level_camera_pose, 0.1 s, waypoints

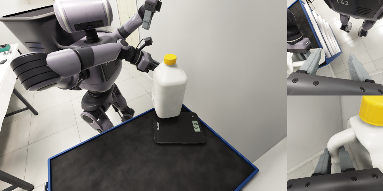R 68 325 534, 83 55 9, 10 2 -99, 24. L 1 183 718, -32 91 -28, 10 32 94, 68. Camera 546, -4 67 74, 100 6 0
R517581383583555509510502401024 L500546430468591472510532594068

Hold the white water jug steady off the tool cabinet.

R512581398577555533540499408000 L503547427477595480538528588068
